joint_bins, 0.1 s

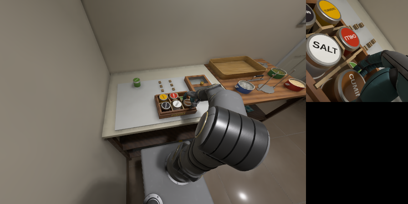R joints 43 -8 4 131 45 40 -80, 375 -146 76, 0 0 -100, 99 17 0, 63, tips 13 2 105, 20 77 105, 5 77 105. Torso joints 460. Base. Camera 14 145 587, 62 -11 -78, -18 -98 0

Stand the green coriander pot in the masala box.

128 125 129 125 124 132 135 201 128 127 128 128 129 128 128 128 128 128 128 128 128
